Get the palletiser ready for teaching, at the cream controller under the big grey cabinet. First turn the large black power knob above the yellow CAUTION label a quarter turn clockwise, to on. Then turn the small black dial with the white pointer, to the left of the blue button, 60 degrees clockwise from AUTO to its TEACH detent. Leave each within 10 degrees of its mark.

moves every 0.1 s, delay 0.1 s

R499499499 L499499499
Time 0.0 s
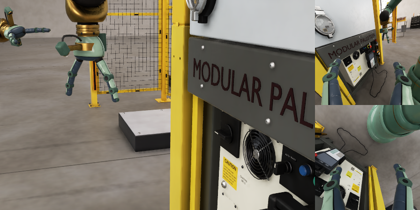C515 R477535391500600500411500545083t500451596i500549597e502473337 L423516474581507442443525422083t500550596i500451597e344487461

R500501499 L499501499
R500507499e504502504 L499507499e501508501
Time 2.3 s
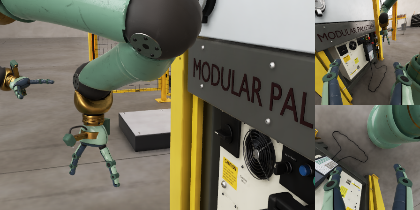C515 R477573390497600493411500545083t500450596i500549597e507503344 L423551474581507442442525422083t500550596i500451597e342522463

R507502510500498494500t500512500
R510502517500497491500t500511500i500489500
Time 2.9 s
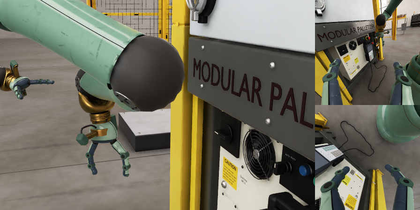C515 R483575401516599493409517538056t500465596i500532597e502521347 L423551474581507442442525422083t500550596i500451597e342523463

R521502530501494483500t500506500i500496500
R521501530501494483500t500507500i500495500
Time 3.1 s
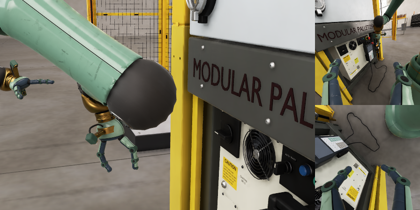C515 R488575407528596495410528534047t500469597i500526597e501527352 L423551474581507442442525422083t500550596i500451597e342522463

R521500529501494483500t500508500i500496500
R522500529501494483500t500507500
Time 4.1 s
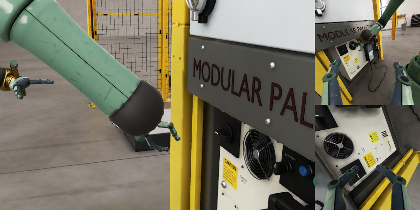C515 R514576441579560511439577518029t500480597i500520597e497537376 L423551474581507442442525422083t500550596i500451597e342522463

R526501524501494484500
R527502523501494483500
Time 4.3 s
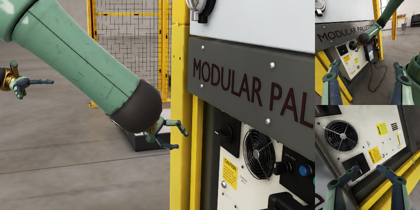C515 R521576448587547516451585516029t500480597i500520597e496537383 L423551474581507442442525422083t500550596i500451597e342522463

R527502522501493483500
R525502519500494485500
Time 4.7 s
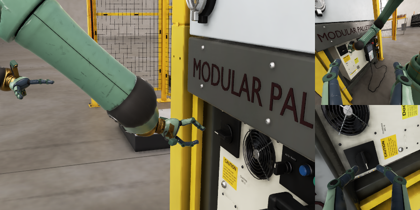C515 R531577457593528524469594513029t500480597i500520597e494538389 L423551474581507442442525422083t500550596i500451597e342522463

R514501506500497493500
R509501503500498495500
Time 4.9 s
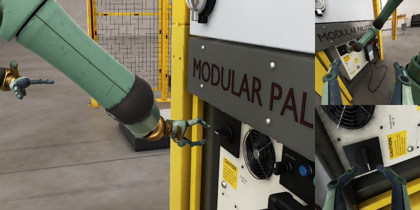C515 R536577460594519528477597512029t500480597i500520597e492538393 L423551474581507442442525422083t500550596i500451597e342522463

R505500501
R502499500
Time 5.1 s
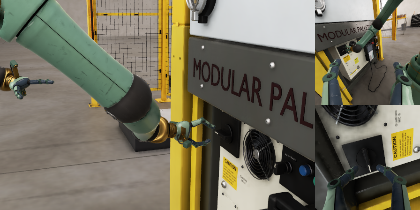C515 R538577461594517529479597512029t500480597i500520597e492538394 L423551474581507442442525422083t500550596i500451597e342522463

hold
hold
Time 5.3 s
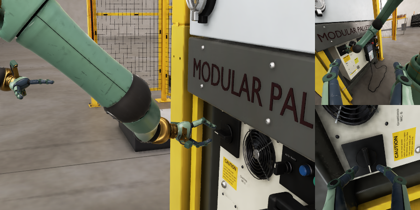C515 R538577461594516529480597512029t500480597i500520597e492537395 L423551474581507442442525422083t500550596i500451597e342522463

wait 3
R499498498
hold
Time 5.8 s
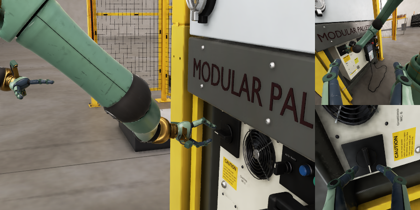C515 R538577461594516529480597512029t500480597i500520597e492537395 L423551474581507442442525422083t500550596i500451597e342522463

R500499498
hold
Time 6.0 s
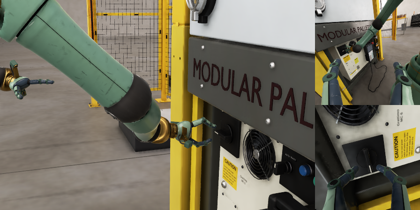C515 R538577461594516529480597512029t500480597i500520597e492537394 L423551474581507442442525422083t500550596i500451597e342522463

hold
R506501500t500505500i500495500
R513503501500499499500
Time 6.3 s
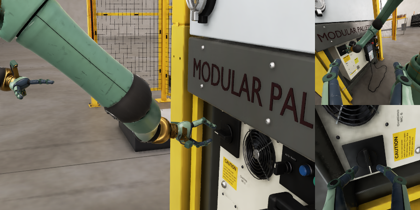C515 R539577461594516529480597512029t500480597i500520597e492537395 L423551474581507442442525422083t500550596i500451597e342522463

R516503502t500505500
R515501503t500505500i500495500
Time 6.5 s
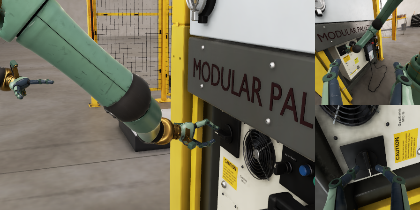C515 R541578461594516529480597511023t500483597i500517597e491537396 L423551474581507442442525422083t500550596i500451597e342522463

R510500502t500505500i500495500
R506500501t500505500
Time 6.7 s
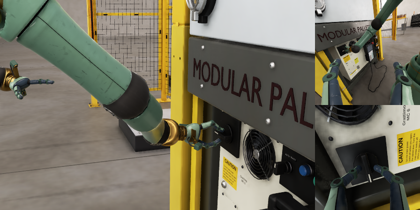C515 R545579462594515530481597511018t500486597i500515597e490537398 L423551474581507442442525422083t500550596i500451597e342522463

Rt500505500i500495500
R501499499t500501500i500495500
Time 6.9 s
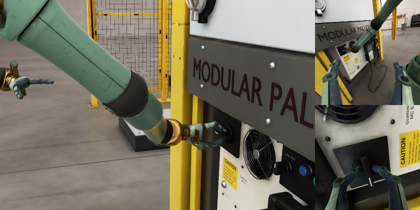C515 R546579462594515530481597511013t500489597i500512597e490536400 L423551474581507442442525422083t500550596i500451597e342522463

Ri500495500
Rt500500499i500495500
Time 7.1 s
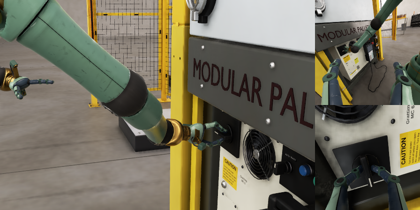C515 R546579463594515530481597512010t500489597i500510597e490536400 L423551474581507442442525422083t500550596i500451597e342522463

Ri500495500
R499499499502500501500t500508497i500492496
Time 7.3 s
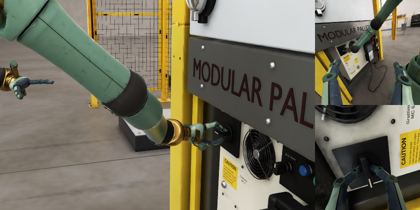C515 R547579463594515530481597511009t500488597i500507597e490536400 L423551474581507442442525422083t500550596i500451597e342522463

R499499499511502503500t500520489i500476483
R500499498521504506500t500529479i500466466
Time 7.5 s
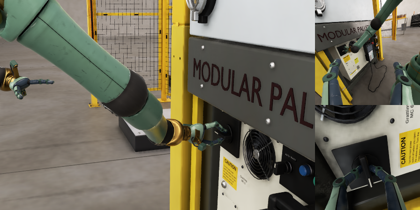C515 R547579463594515529479596518006t500489596i500506597e489537400 L423551474581507442442525422083t500550596i500451597e342522463

R499499498532505510500t500530476i500465461
R499499498540506512500t500529477
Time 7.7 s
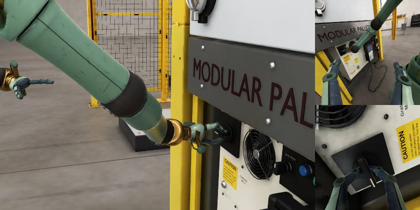C515 R547579463594515529475591533005t500490596i500506596e489537400 L423551474581507442442525422083t500550596i500451597e342522463

R499499498544507513500
R499499498545508513500t500528478
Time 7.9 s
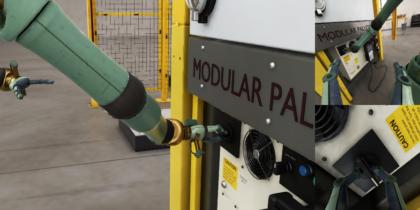C515 R547579463594516530469573560005t500491595i500507596e489537399 L423551474581507442442525422083t500550596i500451597e342522463

R499499498546508513500t500528479
R499498498546507513500
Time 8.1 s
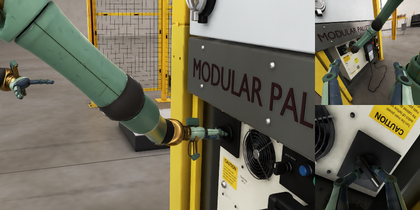C515 R547579463594516529467546582005t500491595i500507596e488538399 L423551474581507442442525422083t500550596i500451597e342522463

R499498498546507513500
R499498497545508513500
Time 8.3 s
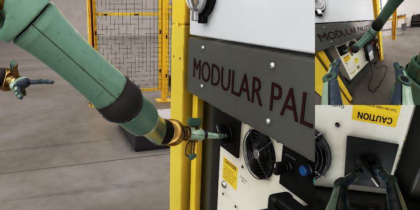C515 R547579463594516530468513594005t500491595i500508597e487539399 L423551474581507442442525422083t500550596i500451597e342522463

R499498497540507512500
R500497497534506510500
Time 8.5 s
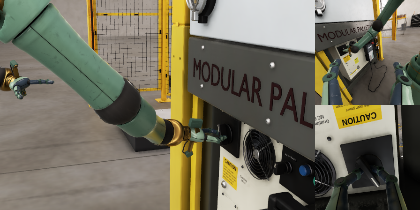C515 R546579463594516530473480594006t500492595i500508597e487540399 L423551474581507442442525422083t500550596i500451597e342522463

R500497497525505507500
R500497496516504504500
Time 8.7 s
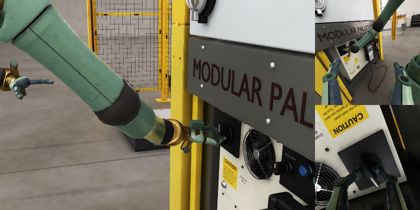C515 R546579463594516531478458588006t500491596i500508597e486540399 L423551474581507442442525422083t500550596i500451597e342522463

R500497496508503502500i500463459
R501497496503502501500
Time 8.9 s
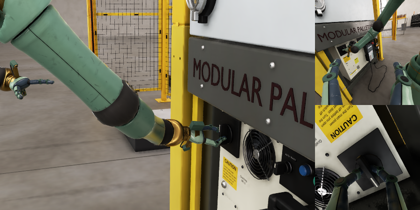C515 R546579463594516531481450584006t500491596i500508597e486541399 L423551474581507442442525422083t500550596i500451597e342522463

hold
hold
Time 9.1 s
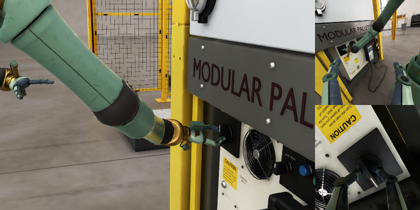C515 R546579463594516531481449584006t500491596i500508597e486541399 L423551474581507442442525422083t500550596i500451597e342522463

hold
R500497495t500516492i500475484
R499497495t500499500i500499500
R498497495t500498500i500502500
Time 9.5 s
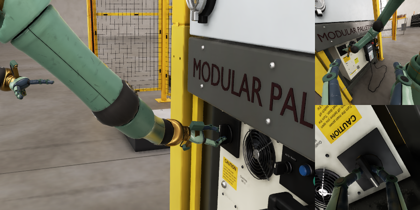C515 R546579463594516531481449584006t500491596i500508597e486541398 L423551474581507442442525422083t500550596i500451597e342522463

R496497495t500495500i500503500
R491498494t500489500i500509499
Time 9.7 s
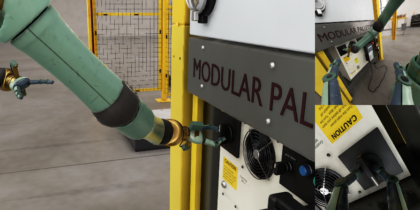C515 R546579463594516530482449584011t500490596i500511598e486541398 L423551474581507442442525422083t500550596i500451597e342522463

R485499492t500492500i500508498
R483498486498500499500i500507498
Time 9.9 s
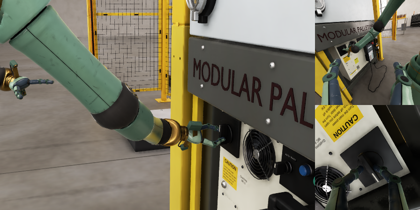C515 R543579461594516529482449584022t500484596i500517598e486543394 L423551474581507442442525422083t500550596i500451597e342522463

R485498477495501497500t500498500i500503499e506504475
R490498465493501496500i500499500
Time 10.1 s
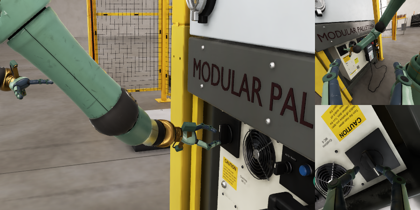C515 R540579458594515529482451585029t500481596i500521596e487544388 L423551474581507442442525422083t500550596i500451597e342522463

R495497454491501495500
R500497449490502494500
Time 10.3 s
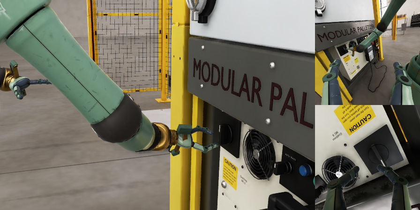C515 R538579452595514528481455587030t500481596i500521596e489544384 L423551474581507442442525422083t500550596i500451597e342522463

R503497449490502494500
R507497450489501494500
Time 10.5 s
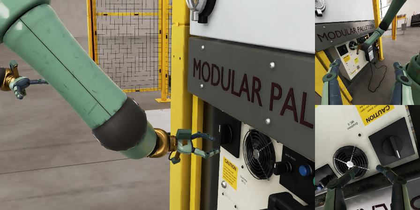C515 R539578438596511525480465592028t500480596i500519596e492542370 L423551474581507442442525422083t500550596i500451597e342522463

R510497450489501495500
R516497452490502495500
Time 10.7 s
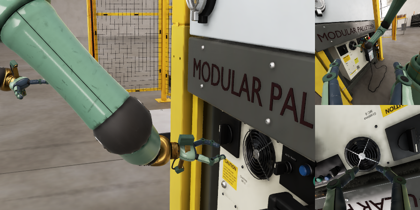C515 R541577427597509524479474594028t500480596i500519596e495538362 L423551474581507442442525422083t500550596i500451597e342522463

R521497455490502495500
R523497461490502495500
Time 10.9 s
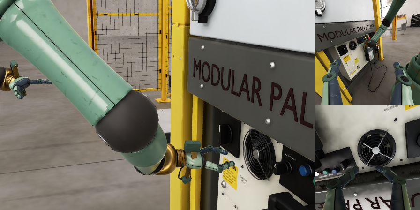C515 R545577417597507522480482596028t500480596i500519596e497534356 L423551474581507442442525422083t500550596i500451597e342522463

R522497469492502496500e509485491
R520497478494501498500
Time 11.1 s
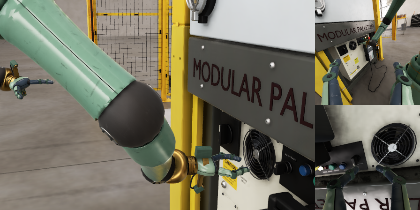C515 R550576409598505520481489598028t500480596i500519596e499531354 L423551474581507442442525422083t500550596i500451597e342523463

R517498485495501498500
R512499492496501499500
